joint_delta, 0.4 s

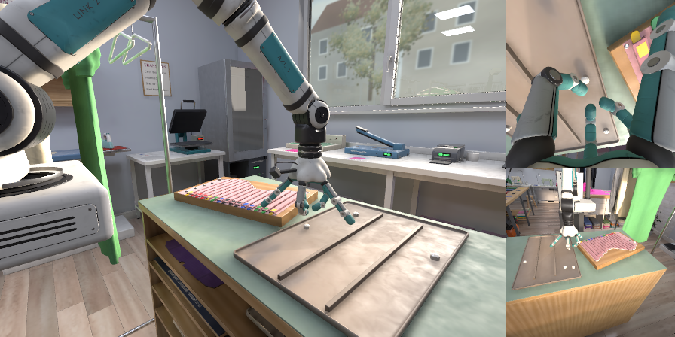R joints 11 39 97 0 44 -29, 615 -103 46, 0 1 -100, 95 31 0, 27, tips 0 -22 132, 113 -37 129, 13 18 132, -12 17 133, -113 -37 129. Torso joints 706. Base. Camera 108 -492 299, 62 75 -21, 77 -64 -2

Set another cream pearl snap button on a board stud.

R514505492495506514501t500500500i500500500m500500500r500500500l500500500 B500500500
